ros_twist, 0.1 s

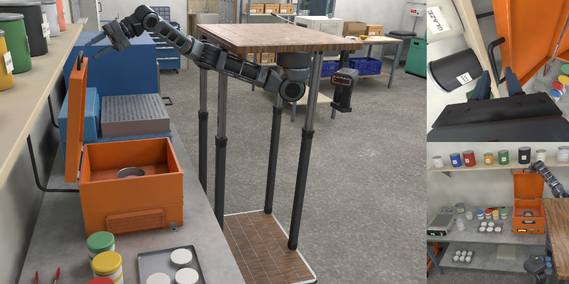R 438 -833 655, 24 -86 -45, -1 46 -89, 34. Camera 1756 -760 883, -88 24 -41, 26 97 2

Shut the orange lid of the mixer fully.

twist: {linear: {x: 0.000, y: 0.000, z: 0.000}, angular: {x: 0.00, y: 0.00, z: 0.00}}
gripper: {position: 0.034}
